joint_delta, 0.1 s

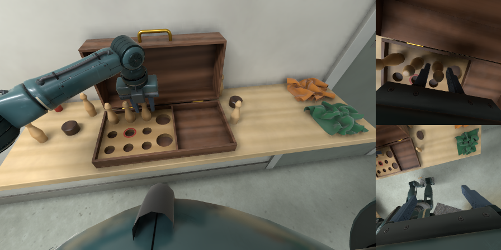R joints 1 143 24 83 -35 111 -165, 331 -348 1330, 0 0 -100, 0 -100 0, 110. L joints 76 19 -75 79 66 -92 56, 556 73 921, 17 0 -98, 0 -100 0, 40. Torso joints 387. Base. Head -8 48. Camera 107 -11 1314, 66 -9 -74, -14 -99 0

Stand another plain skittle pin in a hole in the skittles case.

L529498519504520464500500 B500500500 E500500
